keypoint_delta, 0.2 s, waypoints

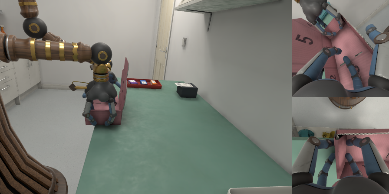R -162 379 680, -1 100 5, 58 -4 81, 55, tips 0 -37 178, 38 0 179, 1 37 178, -37 0 179. L -184 349 882, 19 42 -88, -98 0 -21, 176, tips 0 109 178, 8 0 178, 11 -87 180, -32 -5 178. Base. Camera 1266, 3 36 93, 100 -9 0

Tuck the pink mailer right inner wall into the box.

R500501499504499502498500495t500503500i500500500m499503500r505500500 L500512502512489499484490490t500500500i499500499m500504500r486496502 B500500500
